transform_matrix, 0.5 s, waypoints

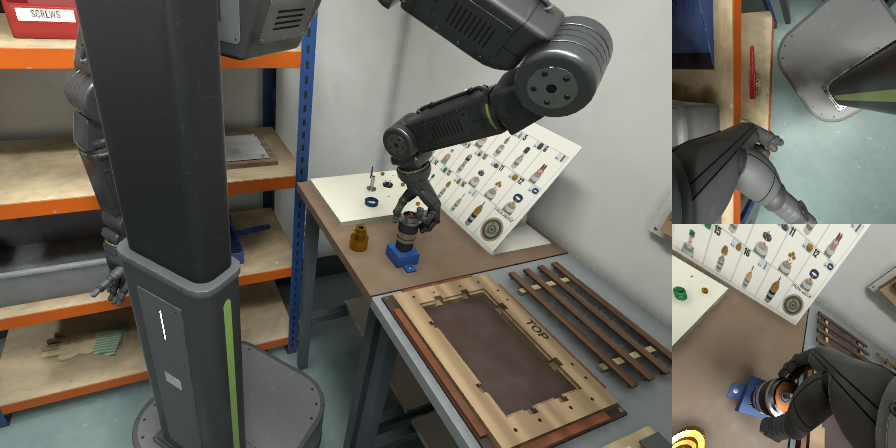R 232 -317 899, -15 23 -96, 53 -81 -27, 50, tips 13 8 104, 20 71 105, 5 70 105, -8 35 54, -18 33 49. L -111 273 625, -81 -5 -58, -56 -18 81, 81, tips 13 10 103, 18 -89 104, 3 -90 105, -11 -90 102, -24 -88 86. Base. Camera -521 -512 1375, 75 37 -55, 49 -87 9
right matrix: 0.837 0.526 -0.154 0.232 0.548 -0.806 0.226 -0.317 -0.005 -0.273 -0.962 0.899; gripper: 0.050; thumb: 0.013 0.008 0.104; index: 0.020 0.071 0.105; middle: 0.005 0.070 0.105; ring: -0.008 0.035 0.054; little: -0.018 0.033 0.049
left matrix: 0.148 -0.563 -0.813 -0.111 -0.982 -0.183 -0.053 0.273 -0.119 0.806 -0.580 0.625; gripper: 0.081; thumb: 0.013 0.010 0.103; index: 0.018 -0.089 0.104; middle: 0.003 -0.090 0.105; ring: -0.011 -0.090 0.102; little: -0.024 -0.088 0.086
base: 0.000 0.000 0.000

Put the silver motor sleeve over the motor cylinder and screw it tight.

right matrix: -0.290 0.914 -0.284 0.231 0.957 0.275 -0.092 -0.316 -0.006 -0.298 -0.954 0.900; ring: -0.008 0.034 0.055
left matrix: 0.148 -0.563 -0.813 -0.111 -0.982 -0.183 -0.052 0.273 -0.119 0.806 -0.580 0.625
